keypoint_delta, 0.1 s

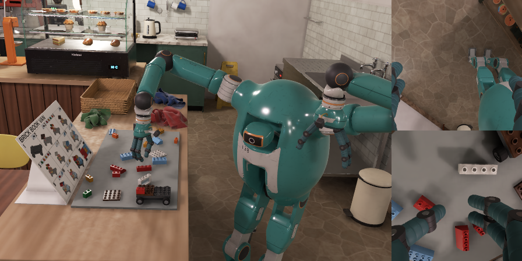R -184 692 1339, -1 100 -5, -51 -5 -86, 27, tips 0 -23 145, 12 22 147, -12 22 146. L 399 467 970, 0 100 0, -72 0 69, 126, tips 0 75 145, 12 -74 147, -12 -74 147. Base. Camera 807, 2 39 92, 100 -5 0

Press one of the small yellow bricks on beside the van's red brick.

R495505559513499500487501510t500500500i500500500m500499500 L500500500500500500500500500
